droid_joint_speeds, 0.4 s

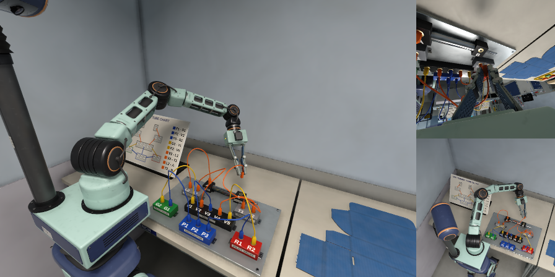R joints -18 69 -63 76 19 75 102, 474 -283 145, -48 -44 -76, 67 -74 0, 14. Torso joints 411. Base. Camera -262 -520 617, 80 45 -39, 49 -87 2

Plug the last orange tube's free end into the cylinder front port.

[-0.07, 0.35, 0.04, -0.03, -0.11, -0.07, 0.15, 0.95, 0.000, 0.000, 0.000, 0.000]
